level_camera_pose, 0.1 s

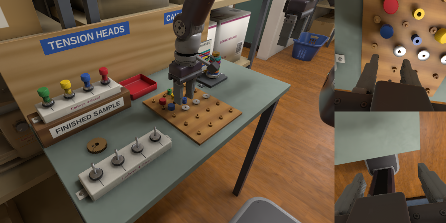R 423 243 718, 0 100 0, 74 0 67, 94. L 57 379 556, 0 100 -1, 75 0 66, 41. Base. Camera 454, 0 62 78, 100 -1 0
R606561429500600500574500567094 L514595389500600499575500566041 B500500500

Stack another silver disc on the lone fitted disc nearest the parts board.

L516599393501600500575500566041
